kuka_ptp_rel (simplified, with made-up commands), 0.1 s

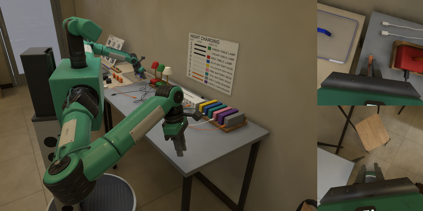R joints 122 90 -101 125 -91 102 -112, 427 -484 217, 21 -14 -97, -57 -82 0, 25. L joints 49 103 -68 96 82 -43 29, 457 752 48, 44 23 -87, 45 -89 -1, 12. Torso joints 536. Base. Camera 221 -1109 723, 17 88 -45, 98 -19 1

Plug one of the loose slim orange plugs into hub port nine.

R: PTP_REL {A1 -0.04, A2 0.02, A3 -0.03, A4 0.02, A5 -0.04, A6 -0.06, A7 0.01}
L: PTP_REL {A1 1.55, A2 2.28, A3 0.45, A4 1.80, A5 2.12, A6 -1.30, A7 -2.56}
L: GRIP(0.0)
